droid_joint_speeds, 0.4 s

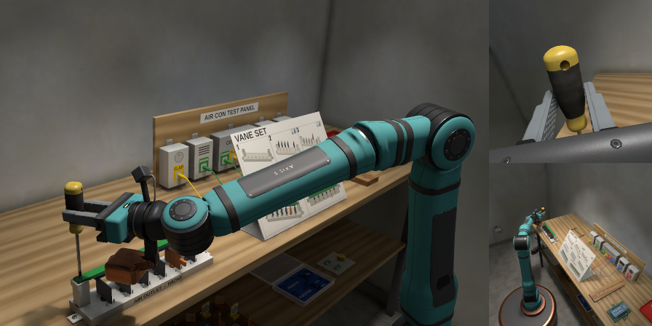R joints -70 6 103 -107 40 -66, 467 721 230, 84 53 -6, 53 -84 2, 33. Base. Camera -306 1039 649, 67 -65 -36, -68 -74 6

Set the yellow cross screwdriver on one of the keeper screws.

[-0.14, 0.16, -0.20, 0.37, 0.69, -0.22, 0.79, 0.000, 0.000, 0.000]
